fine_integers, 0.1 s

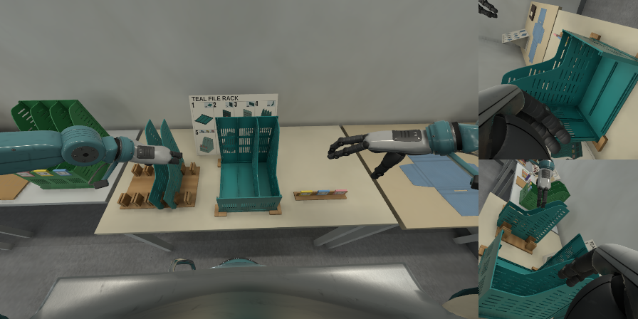R 348 -309 340, 10 15 -98, 48 86 18, 96, tips 15 -12 123, 21 106 124, 4 106 125. L 448 219 249, 50 1 -86, -2 100 -1, 18, tips 15 -30 124, 22 -63 125, 4 -63 125. Base. Camera 119 -3 680, 60 -2 -80, -4 -100 0
34788,-30943,33999,7763,29669,2659,9600,1502,-1202,12307,2119,10563,12425,406,10632,12533,44760,21906,24940,-304,26141,10,1829,1491,-3004,12397,2155,-6342,12498,429,-6325,12492,0,0,0

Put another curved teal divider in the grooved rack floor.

34770,-30908,33957,7767,29671,2638,9600,1500,-1198,12309,2123,10560,12426,403,10630,12534,44875,27416,24771,-121,26141,24,1847,1489,-2909,12413,2153,-6346,12496,432,-6373,12491,-19,23,0
